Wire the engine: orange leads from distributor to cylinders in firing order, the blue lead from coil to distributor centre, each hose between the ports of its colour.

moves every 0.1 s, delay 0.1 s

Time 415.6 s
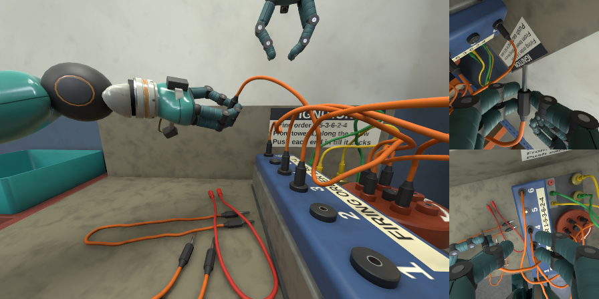C514 R528471338499600503599502486026t500478646i512521646m488521647e579435283 L502500333585506553464433565009t500514645i512487646m488488646e395514258 E496513

R454510496515462501500
R458514493517464501500
R463514491518469500500
R469512492516475499500
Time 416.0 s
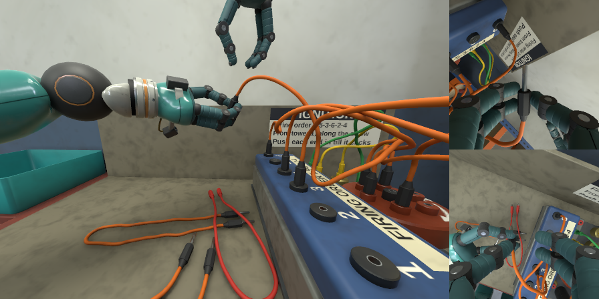C514 R509475336491597524591498541026t500478645i512521646m488521647e575437284 L502500333585506553464433565009t500514645i512487646m488488646e395514258 E496513

R477509494512482498500
R486506497508488499500
R494503499
hold
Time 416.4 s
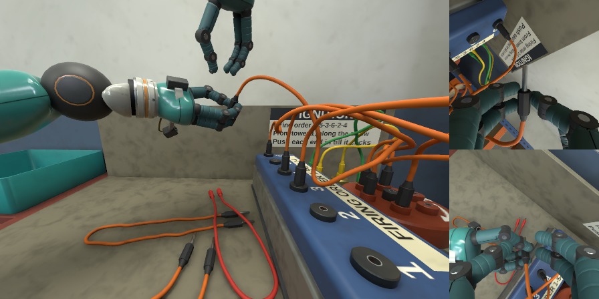C514 R500479334486592536579488561026t500478645i512521646m488521647e576438285 L502500333585506553464433565009t500514644i512487646m488488646e395514258 E496513

R500500500500500500500
hold
R500501499
R503506497501497498500
R507513494502494496500
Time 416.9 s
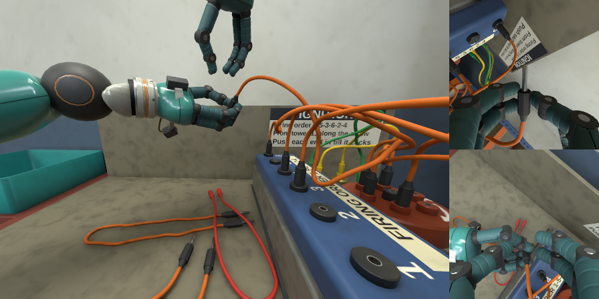C514 R500479334486592537578488561026t500478645i512521646m488521647e576438285 L502500333585506553464433565009t500514644i512487646m488488646e395514258 E496513

R511521490504491494500
R513526488505490492500
R512525490504491493500
R508522493502493494500e508503499
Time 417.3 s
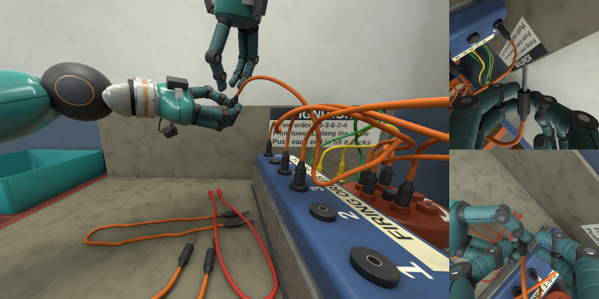C514 R504488330490591541568476570026t500478645i512521646m488521647e581440285 L502500333585506553464433565009t500514644i512487646m488488646e395514258 E496513

R504518499501496497500
R500513503501498499500
R500507503
hold
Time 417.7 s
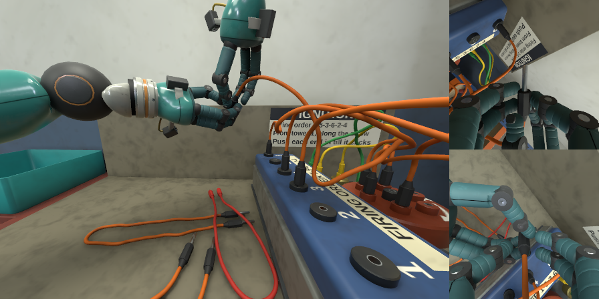C514 R506495330491590542563472573026t500478645i512521646m488521647e583442285 L502500333585506553464433565009t500513644i512487646m488488646e395514258 E496513

hold
hold
R499501500t500505500i500496500m500495500 Lt500489495m500511496
hold
R499501500m500495500
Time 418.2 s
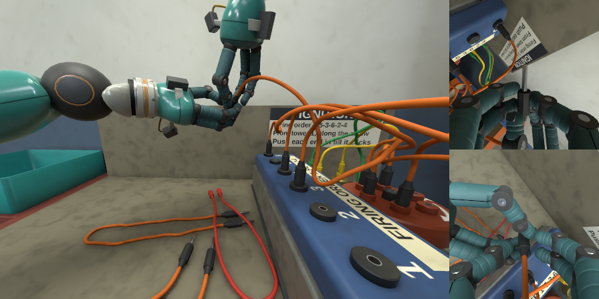C514 R506495330491590542563472573024t500480645i512521646m488520647e583442285 L502500333585506553464433565009t500513644i512487646m488488646e395514258 E496513

Rt500505500i500495500m500495500 L500499500500500500500
Rt500505500m500495500
Ri500495500m500495500
Rt500499500i500494500m500495500
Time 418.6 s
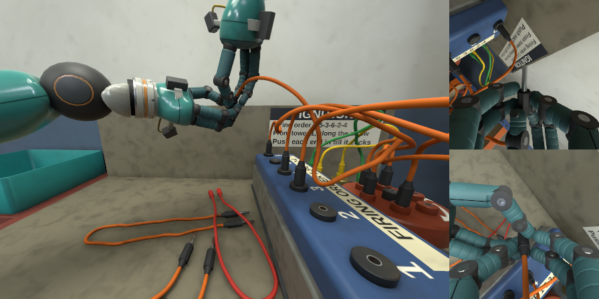C514 R506495330491590542563472573015t500484646i512520647m488514647e583442285 L502500333584506553464433565009t500513644i512487646m488488646e395514258 E496513

Rm500495500
Ri500493500m500494500
Ri500492499m500494500
Ri500492499m500494499
R499502499i500491499
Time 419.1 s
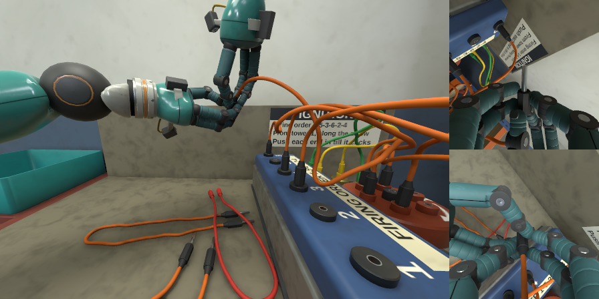C514 R506495330491590542563472572014t500482646i512517648m488509648e583442285 L502501333584506553464433565008t500513644i512487646m488488646e395514258 E496513

hold
Ri500491499
Ri500490498
Ri500490498m500496499
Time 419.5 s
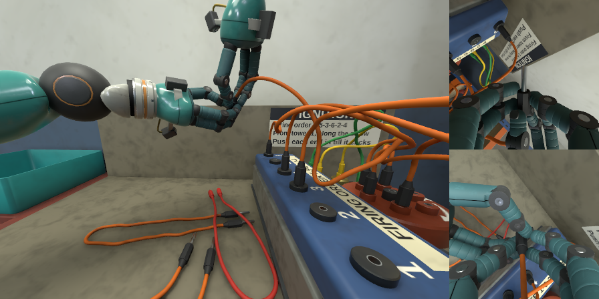C514 R506495330491590543563472572013t500482646i512516649m488508648e583442285 L502501333584506553464433565008t500513644i512487646m488488647e395514258 E496513

Ri500489498
L501498500
R498502499t500507497i500490496m500494497 L500498499
Rt500517493i500483492m500487493 L499497499
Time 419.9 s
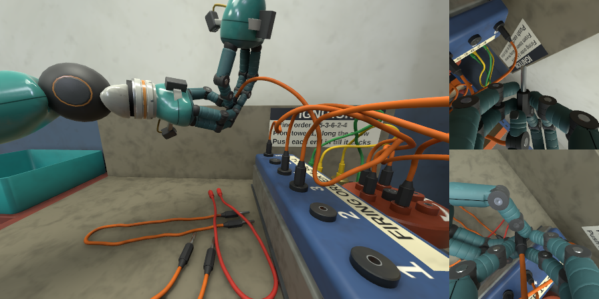C514 R506495330491590543563472572012t500481646i512514649m488507648e583442285 L501501333584506553464434565008t500513644i512486646m488488647e395514258 E496513

Rt500525488i500477489m500481490 L499498499
Rt500526487i500476488m500480489 Lt500491497i500511496m500512495
hold
Rt500524488i500476488
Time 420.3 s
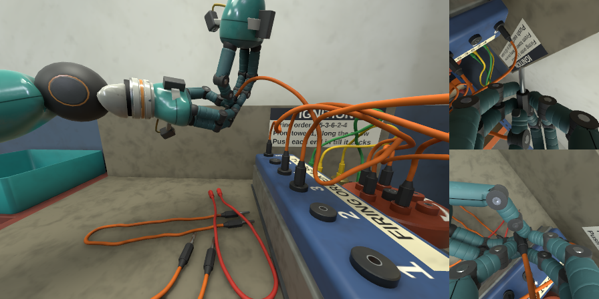C514 R506495330491590542563472572008t500484645i512513648m488506647e583442285 L501501333584506553464433565008t500512644i512487646m488487647e394514258 E496513

Rm500480489
Rt500523489
hold
hold
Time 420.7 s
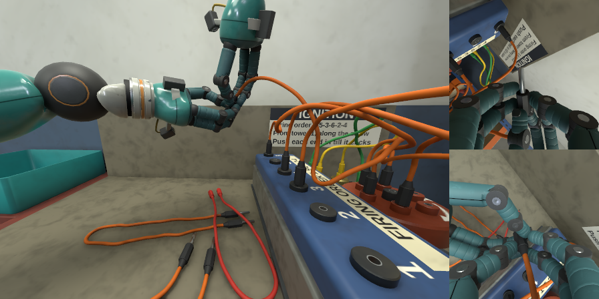C514 R506495330491590542563472572008t500484645i512513648m488506647e583442285 L501501333584506553464433565008t500512644i512487646m488487647e394514258 E496513

hold
Lt500493498i500509497m500511496
Lt500497499i500503499m500504498
Lt500501500i500499500m500499500
Lt500502500i500498500m500498500
Lt500504500i500497500m500497500
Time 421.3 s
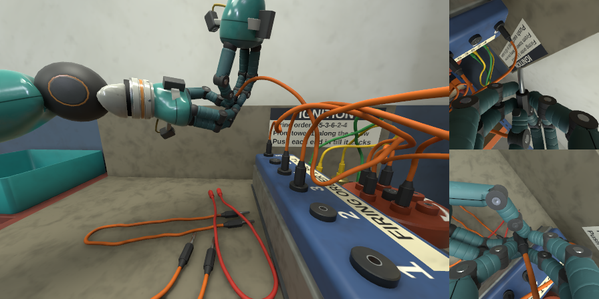C514 R506495330491590542563472572007t500485645i512513648m488506647e583442285 L501501333584506553464433565009t500512644i512485646m488486647e394514257 E496513

Lt500506501i500497500m500496500
Rm500478488 Lt500510502i500495500m500493499
Lt500513503i500496500
Lt500514503m500496499
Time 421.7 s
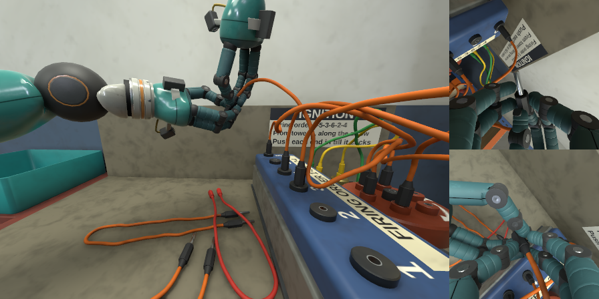C514 R506495330491590542563472572006t500486644i512512648m488507647e583442285 L501501333584506553464433565014t500513643i512482646m488482647e394513258 E496513

Rt500520490m500476486 Lt500515503m500499500
Lt500515504
Rt500518491i500480490m500474485 Lt500516504
Lt500516504
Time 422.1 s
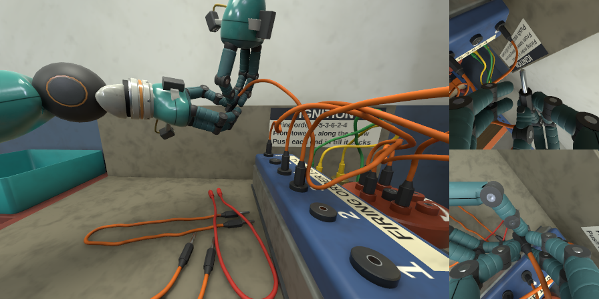C514 R506495331491590543563472572004t500488644i512510647m488508648e583442285 L501501332585506553464433565022t500518643i512479646m488479646e394514257 E496513

L496497499t500517504
L491497496t500517505
Rt500519491i500487495m500473485 L488500493t500505502
L487501492t500492499
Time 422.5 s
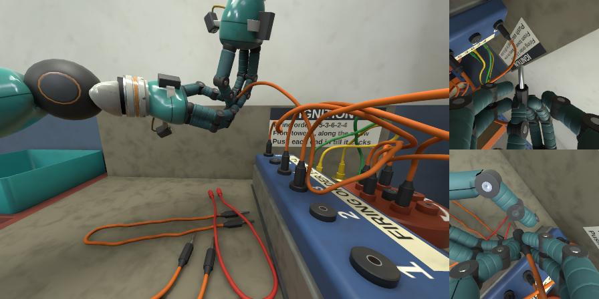C514 R506495330491590542563472573002t500487644i512506645m488508647e583442285 L499500332584506553464433565037t500533647i512479646m488479647e392513256 E496513

L487500491t500488498
L488500492
L492500495
L497500498
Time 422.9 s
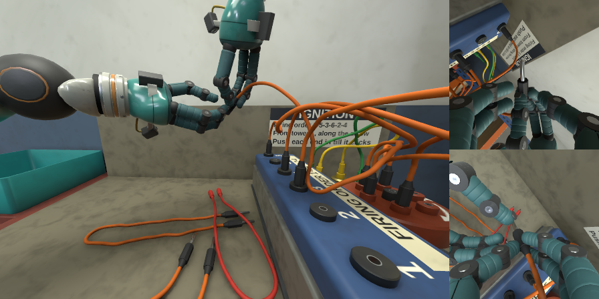C514 R506495330491590542563473573002t500487644i512505646m488507647e583443285 L494499328584506553464433565028t500524646i512479646m488479647e387510252 E496513

Rt500520490i500489495m500474484
hold
L499500500t500499500
L496501499498500500500t500496499i500502500m500503500
L493501497495500501500t500499500i500501500m500501500
